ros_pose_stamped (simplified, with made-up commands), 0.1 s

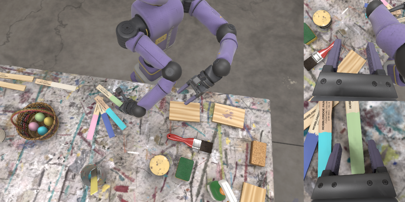R 172 -327 38, -68 -17 -71, -24 97 0, 46. L 390 -140 278, -11 -80 -59, -99 14 -1, 44. Camera 596 -444 1113, -30 21 -93, 60 80 -1
right_pose: {position: {x: 0.1719, y: -0.3266, z: 0.0378}, orientation: {x: 0.110, y: -0.918, z: 0.045, w: 0.378}}
right_gripper: {position: 0.0462}
left_pose: {position: {x: 0.3897, y: -0.1401, z: 0.2784}, orientation: {x: 0.583, y: -0.673, z: 0.301, w: 0.341}}
left_gripper: {position: 0.0440}

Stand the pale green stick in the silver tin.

right_pose: {position: {x: 0.1528, y: -0.3311, z: 0.0277}, orientation: {x: 0.110, y: -0.926, z: 0.044, w: 0.358}}
left_pose: {position: {x: 0.3896, y: -0.1401, z: 0.2784}, orientation: {x: 0.583, y: -0.673, z: 0.301, w: 0.341}}
